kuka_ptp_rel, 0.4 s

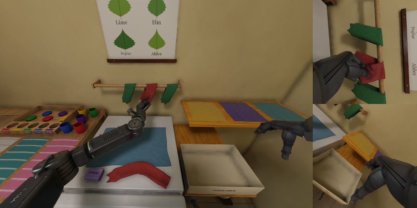R joints 35 126 -29 131 104 -45 26, 375 -386 370, 0 0 -100, 100 0 0, 81, tips 13 -10 103, 18 89 104, 3 90 105, -11 90 102, -24 88 86. L joints 60 28 -70 91 148 49 38, 692 55 362, 67 -57 47, -74 -53 42, 0, tips 11 -37 105, 19 -43 106, 3 -44 107, -11 -38 103, -23 -40 92. Torso joints 715. Base. Head 0 32. Camera 143 -1 667, 85 0 -53, 0 -100 0

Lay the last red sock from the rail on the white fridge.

R: PTP_REL {A1 -0.04, A2 -0.01, A3 -0.06, A4 0.04, A5 -0.10, A6 0.08, A7 0.06}
L: PTP_REL {A1 4.04, A2 2.97, A3 -1.71, A4 2.51, A5 -6.92, A6 -8.32, A7 0.30}
L: GRIP(0.4)
